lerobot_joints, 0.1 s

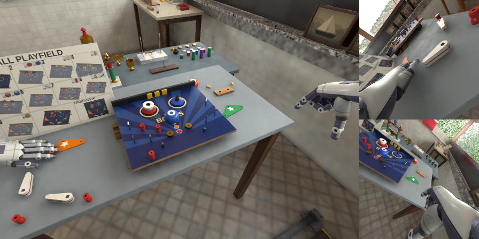R joints -34 70 64 126 83 -86 13, 381 -445 1008, 0 0 -100, 99 10 0, 72, tips 15 -12 123, 15 106 123, 6 43 75, -10 40 66, -21 39 59. L joints 42 48 -24 54 97 -88 -96, 576 432 774, 14 -11 -98, -15 98 -14, 30, tips 55 -104 75, 27 -143 98, 4 -155 100, -18 -144 98, -40 -123 85. Torso joints 620. Base. Head -13 44. Camera 128 -18 1335, 70 -16 -69, -22 -98 0
{"right_j1.pos": -34.2, "right_j2.pos": 69.7, "right_j3.pos": 63.8, "right_j4.pos": 126.4, "right_j5.pos": 83.3, "right_j6.pos": -86.1, "right_j7.pos": 13.0, "right_grip.pos": 75, "right_thumb_x.pos": 14.8, "right_thumb_y.pos": -12.4, "right_thumb_z.pos": 122.7, "right_index_x.pos": 14.9, "right_index_y.pos": 106.1, "right_index_z.pos": 123.3, "right_middle_x.pos": 5.9, "right_middle_y.pos": 43.3, "right_middle_z.pos": 74.5, "right_ring_x.pos": -9.8, "right_ring_y.pos": 40.2, "right_ring_z.pos": 66.3, "right_little_x.pos": -21.1, "right_little_y.pos": 39.3, "right_little_z.pos": 59.5, "left_j1.pos": 42.1, "left_j2.pos": 48.3, "left_j3.pos": -24.5, "left_j4.pos": 53.8, "left_j5.pos": 96.6, "left_j6.pos": -87.7, "left_j7.pos": -96.1, "left_grip.pos": 31, "left_thumb_x.pos": 55.3, "left_thumb_y.pos": -103.9, "left_thumb_z.pos": 74.6, "left_index_x.pos": 26.6, "left_index_y.pos": -142.7, "left_index_z.pos": 97.9, "left_middle_x.pos": 3.9, "left_middle_y.pos": -154.6, "left_middle_z.pos": 99.9, "left_ring_x.pos": -18.3, "left_ring_y.pos": -143.5, "left_ring_z.pos": 98.5, "left_little_x.pos": -40.2, "left_little_y.pos": -123.0, "left_little_z.pos": 85.4, "t1.pos": 619.8, "forward.pos": 0.0, "left.pos": 0.0, "turn_left.pos": 0.0, "pan.pos": -12.7, "tilt.pos": 44.0}

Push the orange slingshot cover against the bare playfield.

{"right_j1.pos": -34.1, "right_j2.pos": 70.0, "right_j3.pos": 63.7, "right_j4.pos": 126.2, "right_j5.pos": 83.4, "right_j6.pos": -86.0, "right_j7.pos": 13.2, "right_grip.pos": 75, "right_thumb_x.pos": 14.6, "right_thumb_y.pos": -12.7, "right_thumb_z.pos": 123.4, "right_index_x.pos": 15.1, "right_index_y.pos": 106.5, "right_index_z.pos": 123.4, "right_middle_x.pos": 5.9, "right_middle_y.pos": 43.3, "right_middle_z.pos": 74.4, "right_ring_x.pos": -9.7, "right_ring_y.pos": 40.4, "right_ring_z.pos": 66.1, "right_little_x.pos": -20.5, "right_little_y.pos": 39.2, "right_little_z.pos": 59.6, "left_j1.pos": 41.2, "left_j2.pos": 47.6, "left_j3.pos": -27.2, "left_j4.pos": 59.4, "left_j5.pos": 95.3, "left_j6.pos": -84.2, "left_j7.pos": -90.8, "left_grip.pos": 15, "left_thumb_x.pos": 55.4, "left_thumb_y.pos": -103.9, "left_thumb_z.pos": 74.6, "left_index_x.pos": 27.6, "left_index_y.pos": -142.7, "left_index_z.pos": 97.9, "left_middle_x.pos": 3.9, "left_middle_y.pos": -145.6, "left_middle_z.pos": 109.9, "left_ring_x.pos": -18.1, "left_ring_y.pos": -145.2, "left_ring_z.pos": 97.3, "left_little_x.pos": -40.3, "left_little_y.pos": -123.1, "left_little_z.pos": 85.6, "t1.pos": 618.5, "forward.pos": 0.0, "left.pos": -0.3, "turn_left.pos": 0.0, "pan.pos": -12.7, "tilt.pos": 44.0}
